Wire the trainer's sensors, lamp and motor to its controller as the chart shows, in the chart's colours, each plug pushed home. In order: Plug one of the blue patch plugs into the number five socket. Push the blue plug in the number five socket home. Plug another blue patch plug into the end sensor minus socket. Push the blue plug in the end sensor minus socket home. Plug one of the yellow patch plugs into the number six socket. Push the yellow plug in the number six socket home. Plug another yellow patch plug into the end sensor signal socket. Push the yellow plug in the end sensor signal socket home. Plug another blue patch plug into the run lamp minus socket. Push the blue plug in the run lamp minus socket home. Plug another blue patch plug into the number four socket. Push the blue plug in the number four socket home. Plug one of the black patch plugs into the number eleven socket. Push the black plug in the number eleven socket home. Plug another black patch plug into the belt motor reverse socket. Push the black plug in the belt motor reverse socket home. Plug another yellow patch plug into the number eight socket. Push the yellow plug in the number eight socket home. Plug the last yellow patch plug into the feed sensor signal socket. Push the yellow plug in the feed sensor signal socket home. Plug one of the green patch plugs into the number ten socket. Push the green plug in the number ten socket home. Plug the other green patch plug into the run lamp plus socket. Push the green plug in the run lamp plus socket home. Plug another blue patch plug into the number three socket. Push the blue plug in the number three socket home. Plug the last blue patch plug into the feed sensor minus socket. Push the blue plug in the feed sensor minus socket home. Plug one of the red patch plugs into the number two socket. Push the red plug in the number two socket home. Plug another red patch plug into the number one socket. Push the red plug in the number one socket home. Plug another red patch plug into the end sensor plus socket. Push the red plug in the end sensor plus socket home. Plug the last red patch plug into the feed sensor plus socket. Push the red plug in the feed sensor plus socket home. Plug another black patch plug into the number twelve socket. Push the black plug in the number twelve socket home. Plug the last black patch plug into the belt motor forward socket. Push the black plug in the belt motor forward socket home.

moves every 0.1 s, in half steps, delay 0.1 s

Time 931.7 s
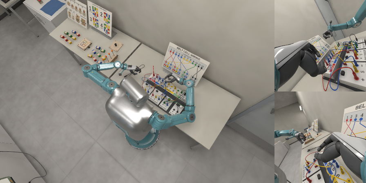C565 R525830422410540485482496598005t516532624i516561625m506544574e567836334 L462839448552582476415550485009t518470606i518436608m506457574e351796436

R469502539494484503500 L463484538458464511500e478492467
R483500520498492502500 L461482540458464513500
L459482539458464515500
L457482537460462515500
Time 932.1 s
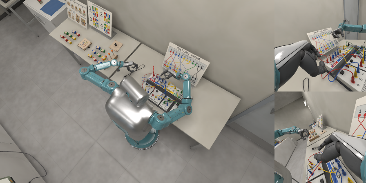C565 R519830428411537473471500596008t516530624i516564625m506544575e562833350 L453835456553577464421529446009t518470606i518436608m506457574e346793429

L457482537464460516500
L464484532468462512500
L473486525473466509500
L482490516479474506500
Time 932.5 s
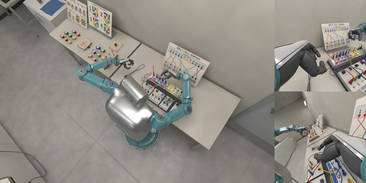C565 R519830428411537473471500596008t516530624i516564625m506544575e562833349 L445831463557572461437507422009t518470606i518436608m506457574e344786423

L491494509485480504500
L496498503492488503500
hold
hold
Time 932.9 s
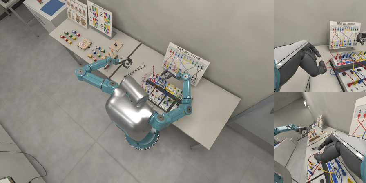C565 R519830428411537474471500596008t516530624i516564625m506544575e562833349 L444830464559571461445500416009t518470606i518436608m506457574e344783422

hold
B499506503
B498517509
B498529515
B497540521
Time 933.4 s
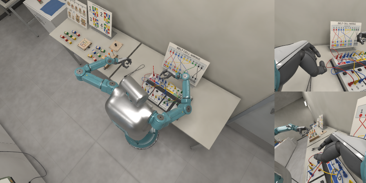C565 R514830432411537472470500595008t516530624i516564625m506544575e556833356 L438830466560571462446500416009t518470606i518436608m506457574e336783423

B495550526
B494557529
B494561531
B493563532
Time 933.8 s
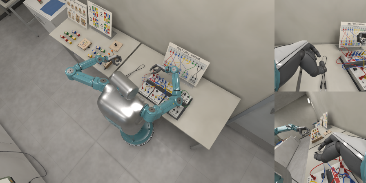C565 R486830449414537465462500593008t516530624i516564625m506544575e534833378 L408830477563571467454500411009t518470606i518436608m506457574e308783426

B493562532
B494560531
B494555529
B495548525
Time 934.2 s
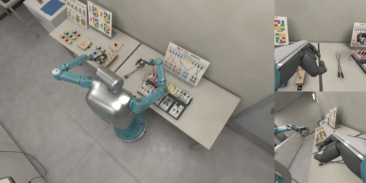C565 R452830467418537457453500588008t516530624i516564625m506544575e507833400 L371830487566571473462500407009t518470606i518436608m506457574e278783426

B496539520
R504500498 B498528515
B499516509
hold
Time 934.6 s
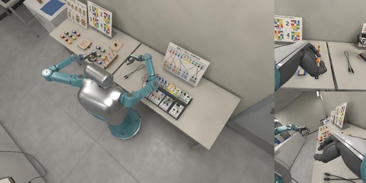C565 R431830476421537452448500586008t516530624i516564625m506544575e493833411 L349830491567570477468500405009t518470606i518436608m506457574e263783425

hold
hold
hold
hold
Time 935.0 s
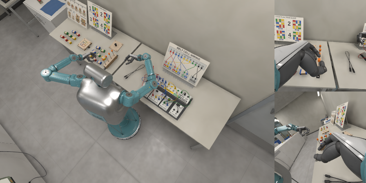C565 R432830476421537452448500586008t516530624i516564625m506544575e493833410 L350830491567571477468500405009t518470606i518436608m506457574e263783425

hold
hold
R500522500500500498500
R498546502500498496500
